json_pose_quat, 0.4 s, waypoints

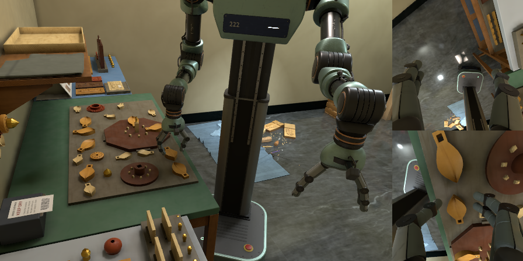R 262 -255 74, 0 -1 -100, 48 -88 1, 58, tips 0 -38 145, 12 37 146, -12 37 146. L 655 239 262, 0 0 -100, 0 -100 0, 126, tips 0 75 145, 12 -74 147, -12 -74 147. Base. Camera 1279 28 720, -87 -16 -47, -21 98 5
{"right": {"position": [0.262, -0.255, 0.074], "rotation": [0.005, 0.969, 0.245, 0.001], "gripper": 0.058, "thumb": [0.000, -0.038, 0.145], "index": [0.012, 0.037, 0.146], "middle": [-0.012, 0.037, 0.146]}, "left": {"position": [0.655, 0.239, 0.262], "rotation": [0.001, 1.000, 0.000, 0.000], "gripper": 0.126, "thumb": [0.000, 0.075, 0.145], "index": [0.012, -0.074, 0.147], "middle": [-0.012, -0.074, 0.147]}, "base": [0.000, 0.000, 0.000]}

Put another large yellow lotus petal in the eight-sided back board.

{"right": {"position": [0.263, -0.256, 0.073], "rotation": [0.004, 0.970, 0.245, 0.002], "gripper": 0.059, "index": [0.012, 0.038, 0.146]}, "left": {"position": [0.657, 0.238, 0.261], "rotation": [0.000, 1.000, 0.000, -0.001]}, "base": [-0.002, 0.000, 0.018]}
